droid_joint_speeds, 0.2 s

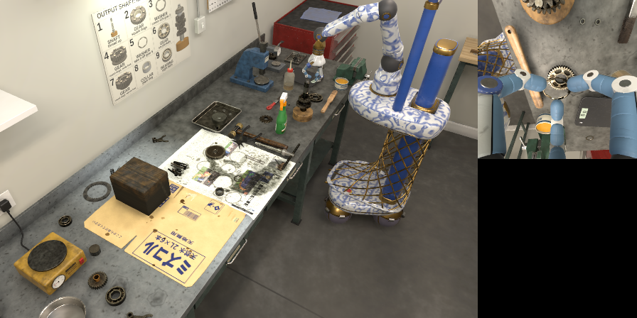R joints -76 23 -55 115 24 54 42, 399 205 180, 0 1 -100, 84 -54 -1, 30, tips 0 -24 132, 19 11 132, -21 12 132. Torso joints 585. Base. Camera -318 2015 1248, 42 -63 -66, -83 -56 1

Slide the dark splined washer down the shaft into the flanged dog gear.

[-0.26, -0.07, 0.02, -0.52, -0.24, 0.54, 0.32, 0.89, 0.000, 0.000, 0.000, 0.000, 0.000, 0.000, 0.000, 0.000, 0.000, 0.000, 0.000, 0.000, 0.00]
